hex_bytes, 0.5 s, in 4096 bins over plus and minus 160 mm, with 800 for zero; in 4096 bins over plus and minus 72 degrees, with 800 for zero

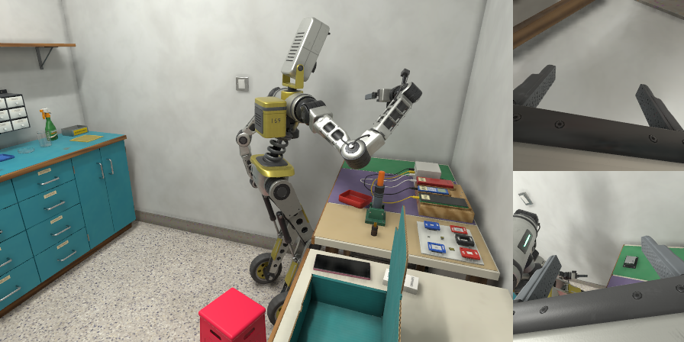R 516 198 1376, -11 21 97, 99 6 10, 110. L 164 871 1880, 83 51 22, -54 64 55, 110. Base. Camera 1412, 0 35 94, 100 0 0

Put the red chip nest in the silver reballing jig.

68CB0889F6EF6E7960000800800800800800800000800800800
